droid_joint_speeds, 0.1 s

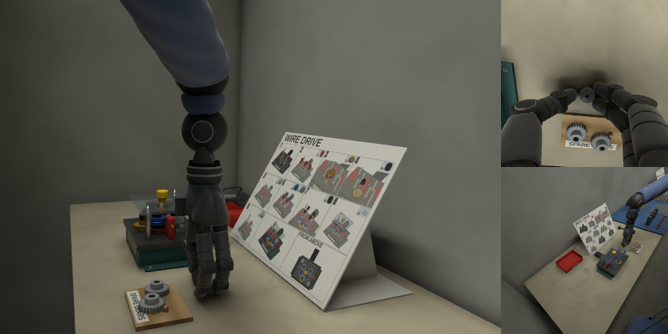R joints 120 59 -131 128 -70 3 -117, 579 -373 21, 0 0 -100, 1 -100 0, 26, tips 0 -24 175, 15 24 177, -15 24 177. Torso joints 606. Camera 341 -1029 323, 44 89 -14, 90 -44 3

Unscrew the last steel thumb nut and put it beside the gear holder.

[0.03, 0.00, 0.01, 0.02, -0.02, 0.02, 0.02, 0.84, 0.000, -0.097, 0.041, 0.000, 0.073, 0.021, 0.000, 0.070, 0.021, -0.001]
